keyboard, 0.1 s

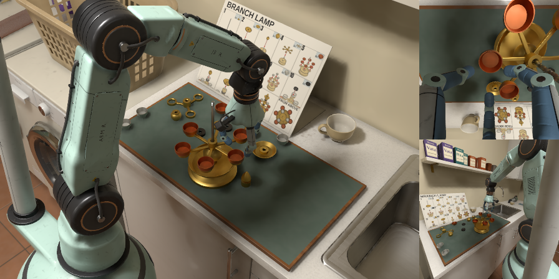R 84 848 876, 0 100 0, -29 0 96, 54, tips 0 -35 147, 30 17 146, -31 18 146. Base. Camera 1014, 0 69 72, 100 0 0

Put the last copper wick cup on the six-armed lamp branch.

> d12 r3 w17
